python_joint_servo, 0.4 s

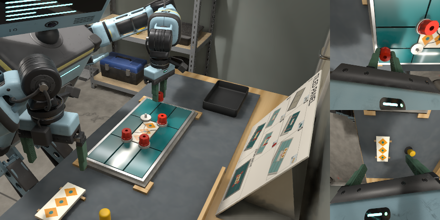R joints 146 62 -84 110 110 -110 126, 441 -324 167, 1 0 -100, 96 27 1, 110. L joints 146 42 -100 115 -72 89 59, 448 171 75, 0 0 -100, -23 -97 0, 29. Torso joints 326. Base. Camera 874 -708 666, -34 76 -55, 90 44 4
right.servo_j([2.555, 1.081, -1.471, 1.912, 1.927, -1.928, 2.201])
right.gripper.move(0.110)
left.servo_j([2.551, 0.733, -1.738, 2.015, -1.250, 1.548, 1.022])
left.gripper.move(0.029)
torso.move(0.326)
base.move(0.000, 0.000, 0.000)

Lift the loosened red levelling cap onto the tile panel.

left.servo_j([2.509, 0.742, -1.757, 2.038, -1.301, 1.512, 1.016])
left.gripper.move(0.000)
